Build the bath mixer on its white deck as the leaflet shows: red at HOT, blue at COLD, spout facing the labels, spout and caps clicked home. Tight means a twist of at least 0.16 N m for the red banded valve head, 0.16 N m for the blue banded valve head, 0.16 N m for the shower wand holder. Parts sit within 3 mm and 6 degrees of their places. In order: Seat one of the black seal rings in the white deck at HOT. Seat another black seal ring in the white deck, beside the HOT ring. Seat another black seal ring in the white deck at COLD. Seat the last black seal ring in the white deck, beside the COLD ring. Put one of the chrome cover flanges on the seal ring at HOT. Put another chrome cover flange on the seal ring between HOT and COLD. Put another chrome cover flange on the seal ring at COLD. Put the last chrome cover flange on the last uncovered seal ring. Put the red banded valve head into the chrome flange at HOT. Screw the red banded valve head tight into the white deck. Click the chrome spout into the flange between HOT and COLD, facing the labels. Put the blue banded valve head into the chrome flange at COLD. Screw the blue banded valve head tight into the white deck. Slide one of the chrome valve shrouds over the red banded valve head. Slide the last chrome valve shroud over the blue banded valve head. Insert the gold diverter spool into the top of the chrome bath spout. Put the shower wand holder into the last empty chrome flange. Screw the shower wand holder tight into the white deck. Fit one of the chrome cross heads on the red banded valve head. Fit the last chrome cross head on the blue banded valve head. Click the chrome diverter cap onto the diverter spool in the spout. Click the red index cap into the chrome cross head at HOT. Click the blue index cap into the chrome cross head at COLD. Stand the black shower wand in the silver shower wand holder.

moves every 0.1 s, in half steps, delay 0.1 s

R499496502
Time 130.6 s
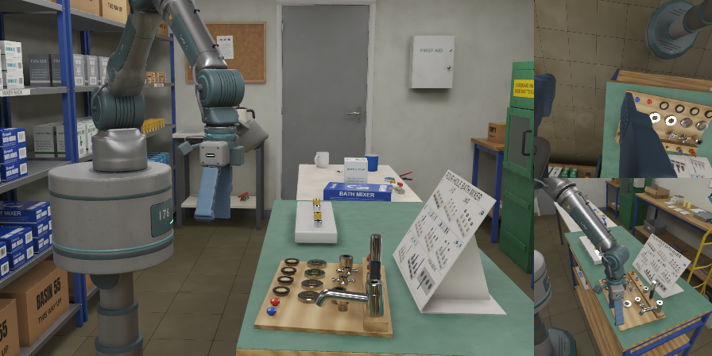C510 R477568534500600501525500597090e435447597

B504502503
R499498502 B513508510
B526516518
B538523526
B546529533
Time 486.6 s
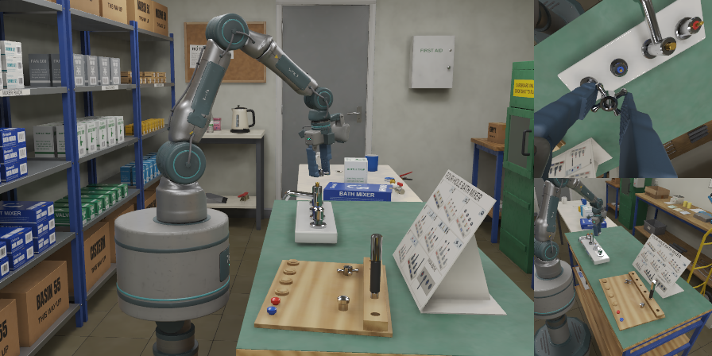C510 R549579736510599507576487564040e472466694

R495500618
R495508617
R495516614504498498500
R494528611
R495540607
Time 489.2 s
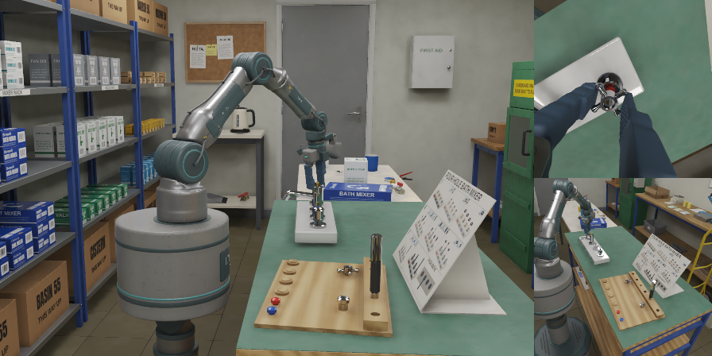C510 R552603794511599510574485565040e488491728

R497512497
R497516497
R498520496
R498512496
hold
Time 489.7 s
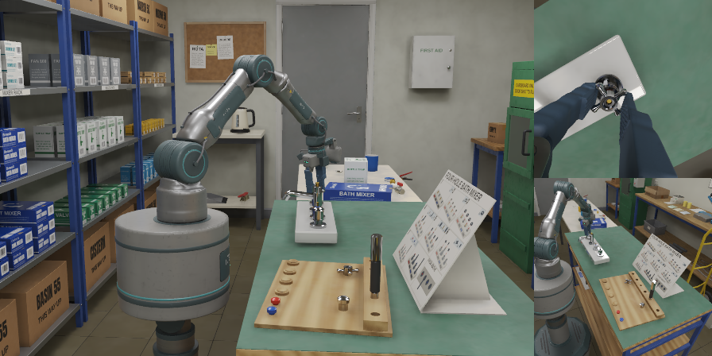C510 R552607794512599510575485565040e489493729

hold
R497500497500500500510
R497500497500500500509
hold
hold
hold
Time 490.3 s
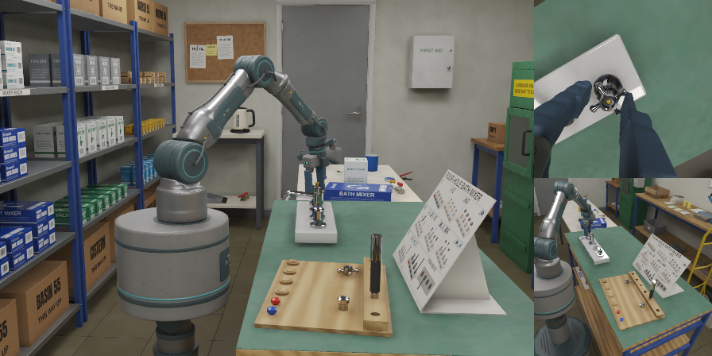C510 R552607794512599510575484565049e489493729

hold
R497480497
R498458496
R498430490
R499416480500498500504
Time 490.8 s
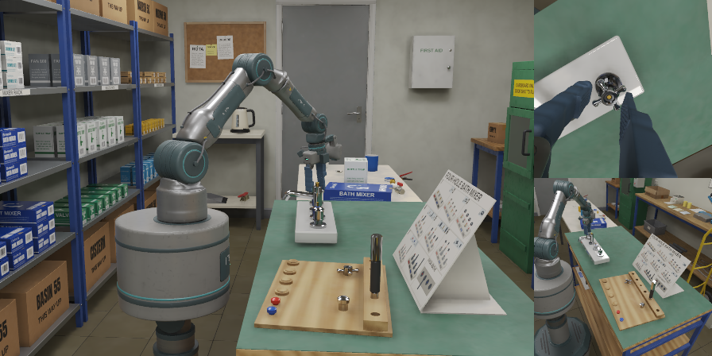C510 R552600793512599510575485565049e488490727

R501420450
R500434418499498502500
R499458395499498501500
R499478387499496501500
R500494384
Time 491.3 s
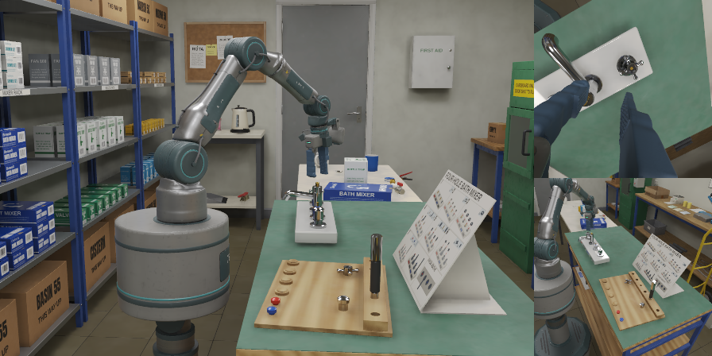C510 R553586773511599510573485567053e482478712

R501496384499498501500
R500498383496498502500
R500498383496496502500
R499498384
R499496383499498501500
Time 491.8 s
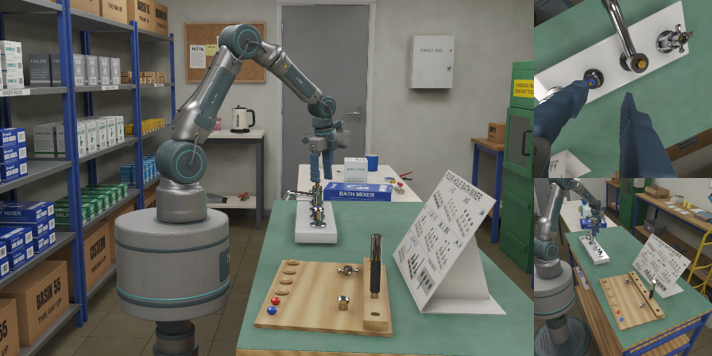C510 R553587743510599510571486569053e478470697

R498496381496498501500
R500498383496498501500
R501498383497496500500
R501498383499496501500
R499496383
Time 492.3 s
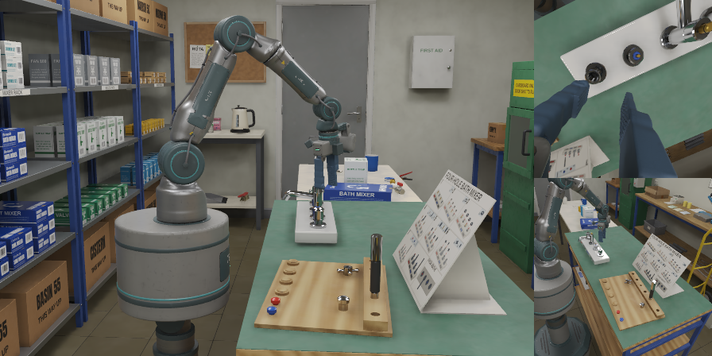C510 R554586712508599509569488571053e475466685

R500498383496498501500
R501498383
R498498383496498501500
R499498383496496501500
R501498384
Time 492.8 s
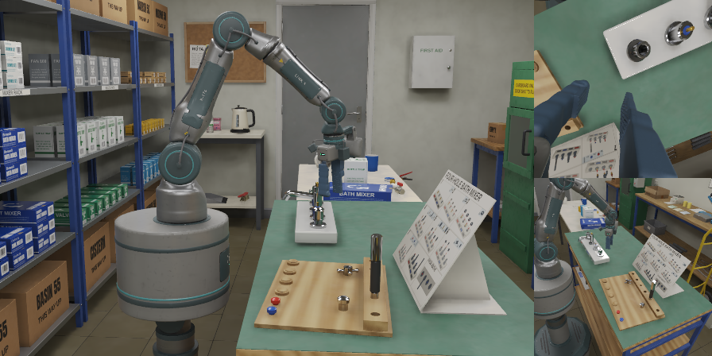C510 R554586682507599508567489573053e474465675

R502498384496498501500
R501498383496498501500
R502500383496496501500
R499504382
R500514385498498501500
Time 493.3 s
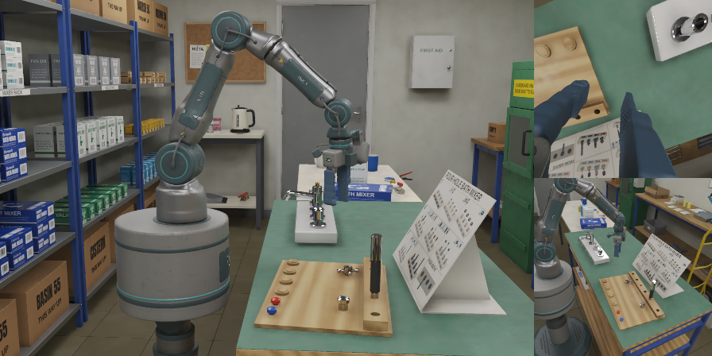C510 R555587652506600507565491575053e476467664

R499526389498498501500
R502544395496498501500
R502560404
R501570418
R499572430
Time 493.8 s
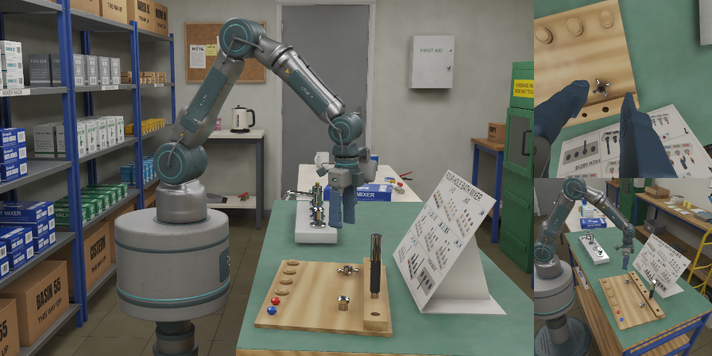C510 R555600626505600507564492576053e486474651

R500558450
R500540469
R500518487
hold
R500498503
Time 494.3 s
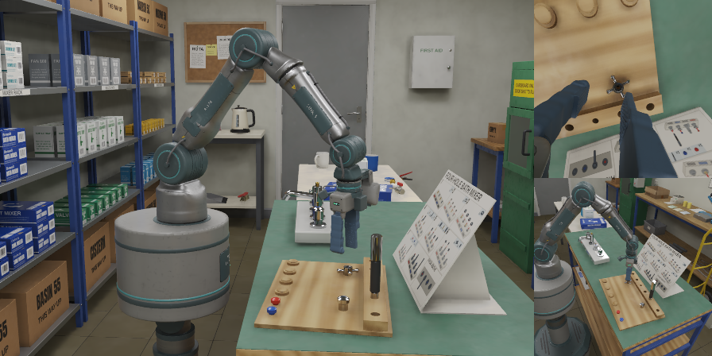C510 R555609618505600506564492576053e491479645

hold
hold
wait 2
R498498504
hold
R498496504
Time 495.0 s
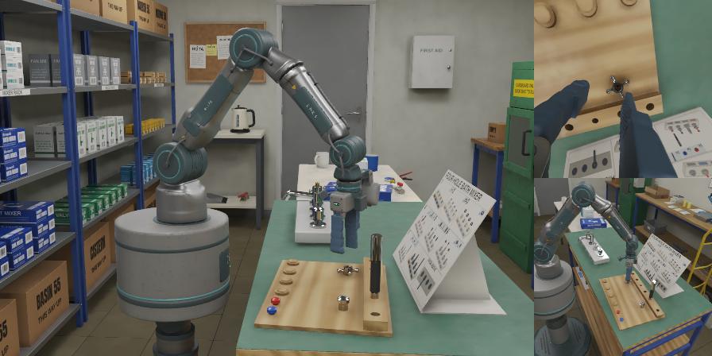C510 R555609618505600506564492576053e491479645

hold
hold
R505516509
R509536516
R511550519
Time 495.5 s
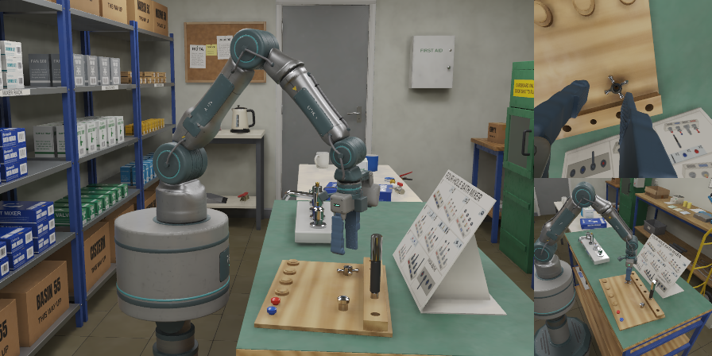C510 R556613620505600506564492576053e494481645

R509552516
R505548512
R502538506
R497528503
R497520500
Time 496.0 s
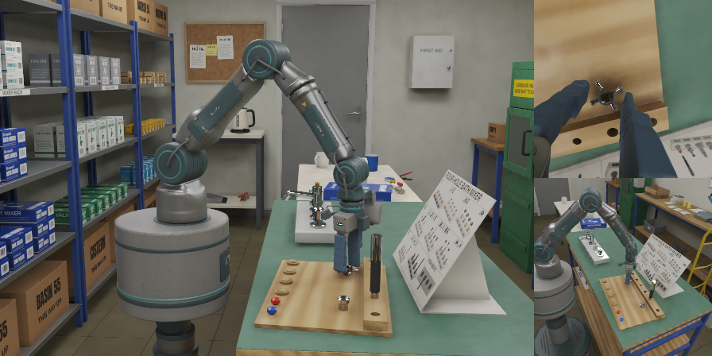C510 R558625622505600506564492576053e500487643

R494514500
R496504498
R496498498
hold
hold
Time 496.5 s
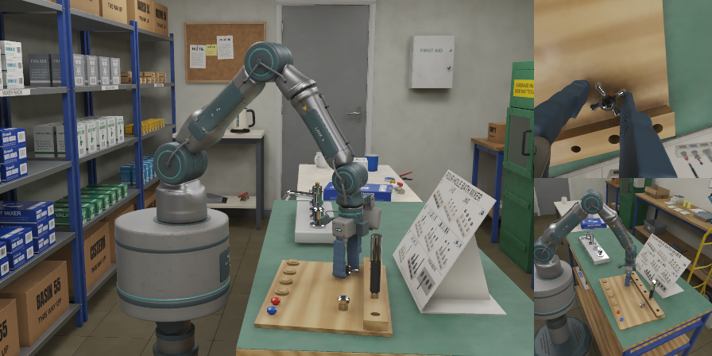C510 R557627621505600506564492576053e501488642

R498498501500500500460
R498498501500500500460
R498498501500500500460
R498496501500500500490
R498496501500500500490
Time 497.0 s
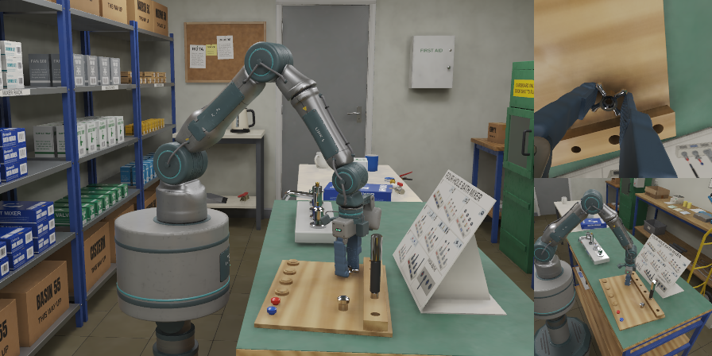C510 R557627621505600506564492576040e501488642

R498496501500500500490
R497498503500500500490
hold
R500496503
hold
hold
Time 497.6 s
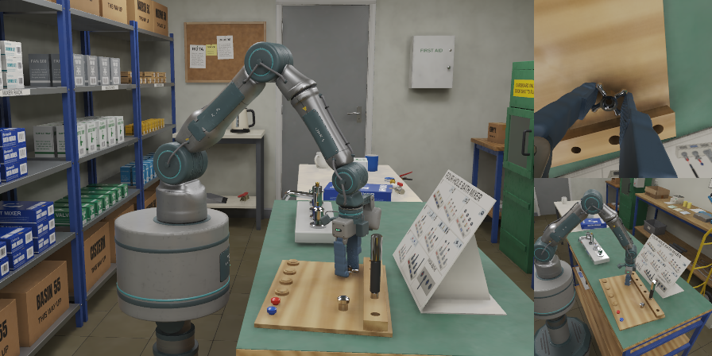C510 R558627621505600506565492576040e501488642

hold
R496474508
R496450517
R492432543
R490430572502502499500
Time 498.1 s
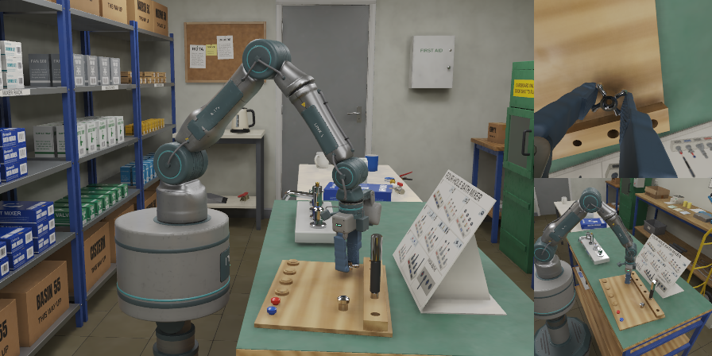C510 R557620623505600506565492576040e497483646

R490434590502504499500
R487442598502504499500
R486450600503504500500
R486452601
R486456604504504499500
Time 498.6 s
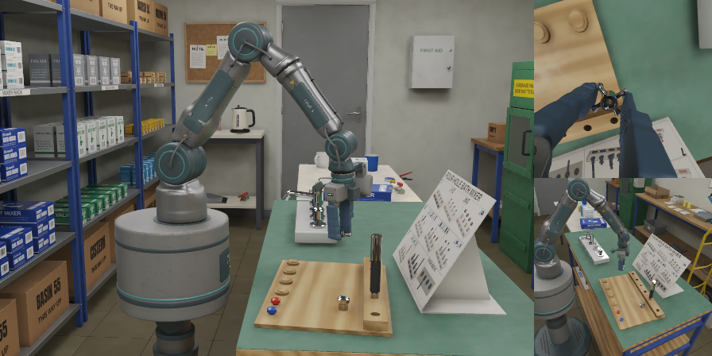C510 R554605647506600506567491574040e486472661

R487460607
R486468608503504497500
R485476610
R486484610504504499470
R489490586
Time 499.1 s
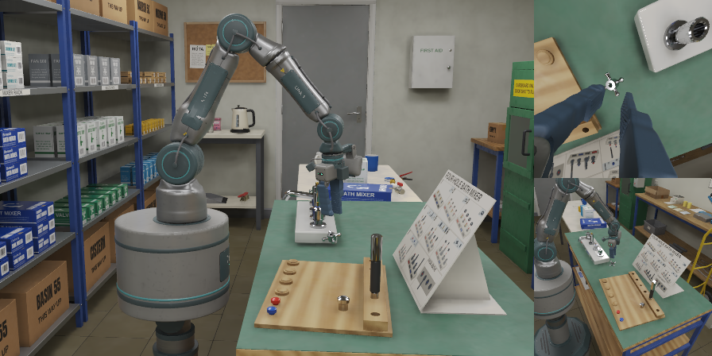C510 R551597675508599507569489572030e477467673

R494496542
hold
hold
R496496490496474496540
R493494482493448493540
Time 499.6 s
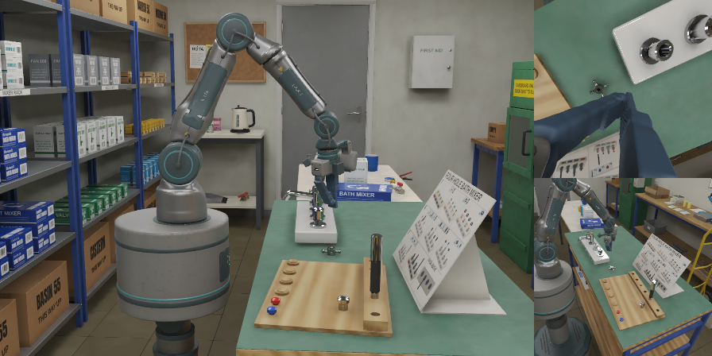C510 R550597683509599508569488572000e476466675

R489492475494436490540
R489494473494432487540
R491494473493430486540
R491496476494430485532
R492498475496430484500
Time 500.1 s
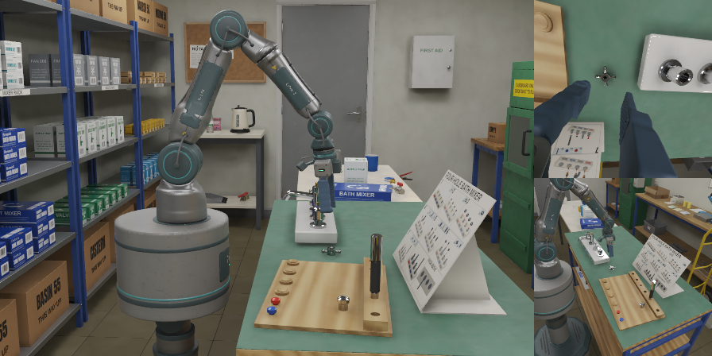C510 R548596677515599509514489598056e472464672

R491500475498430484500
R491502476502430484500
R490506476505430483500
R490510476508430481500
R491512476511432481500
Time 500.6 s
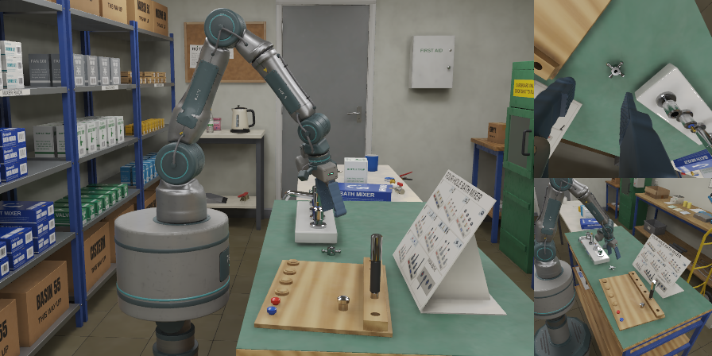C510 R546597671520595523452489587070e472465666

R488520477514432480500
R487526477519434479500
R486536480525436480500
R485542481529438482500
R486550481533438485500
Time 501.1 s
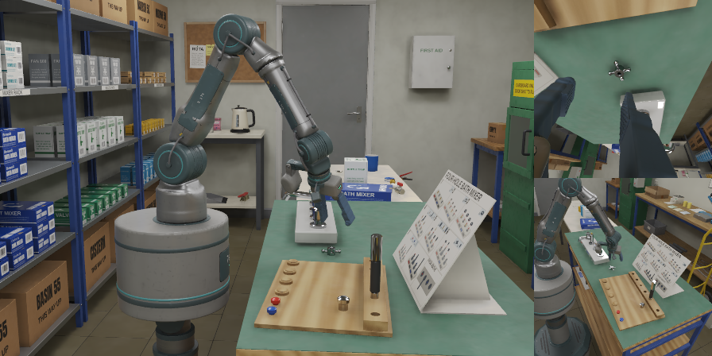C510 R543604665515585551410491542070e485474651

R485550483536442487500
R484544484534452493500
R485532489526464496500
R491518495512480498500
R496506500504492498500
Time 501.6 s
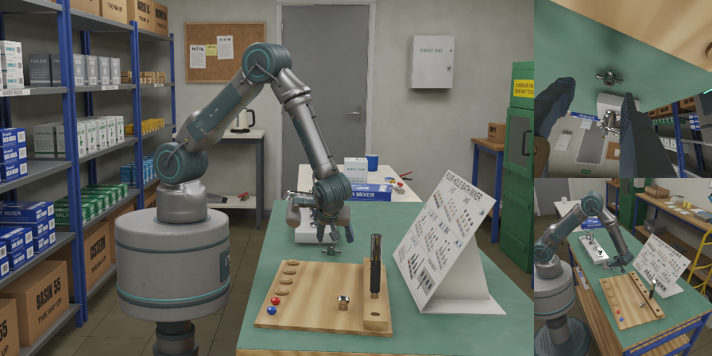C510 R540615660493567574400493498070e502492636

hold
hold
R498508516498500500500
R499518530498498500500
R499522538
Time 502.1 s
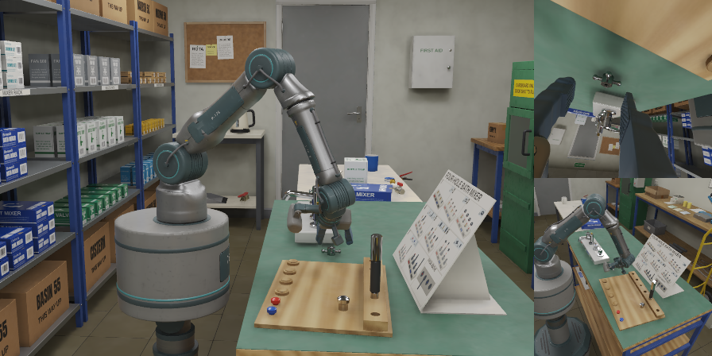C510 R540617662493566574400494496070e503493637

R499522536500498500500
R497520530
R496518524500498500500
R496514518
R496512518
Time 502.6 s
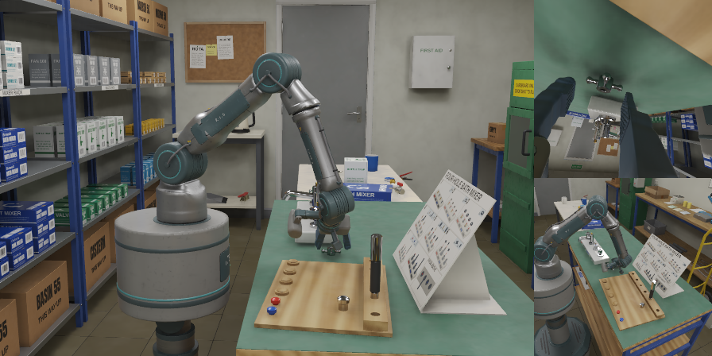C510 R540623669491566574400493494070e507496640

R496510516
R498508512
hold
hold
hold
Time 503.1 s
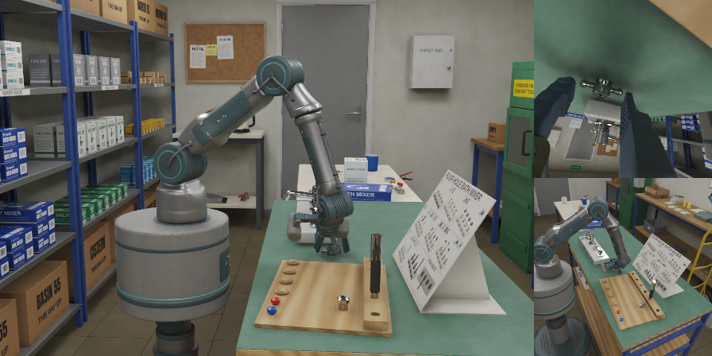C510 R540625672491566574400493494070e509497640

R500500502
R502502504500500500496
R504500504
R504498502
hold
hold
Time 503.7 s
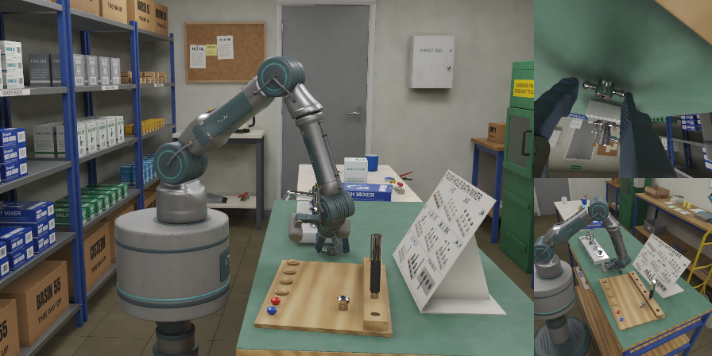C510 R541625672491566574400493494066e509498640

R498498502500500500489
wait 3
R498498502500500500496
hold
hold
R498488502
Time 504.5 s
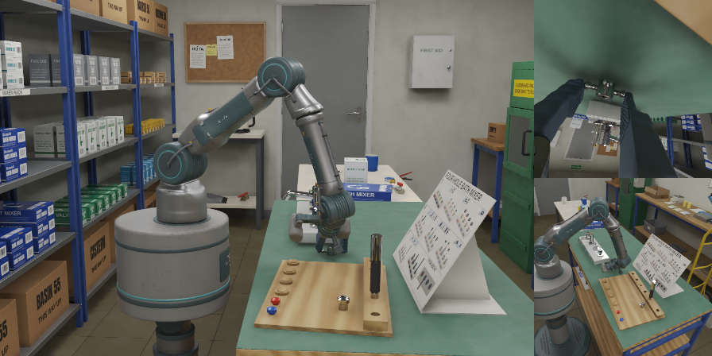C510 R541625672491566574400493494059e509498640

R498478502
R498472502
R498476502
R498484502
hold
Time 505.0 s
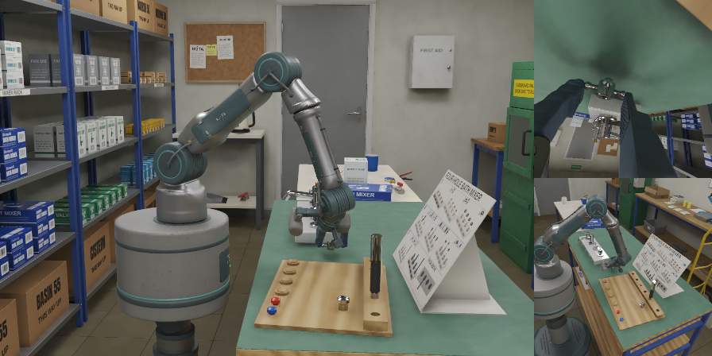C510 R541621672491566574400493494059e507494642

hold
hold
R498486484484500500500
R496474466468500500500
R491470456456500499500
R491478452452500501500
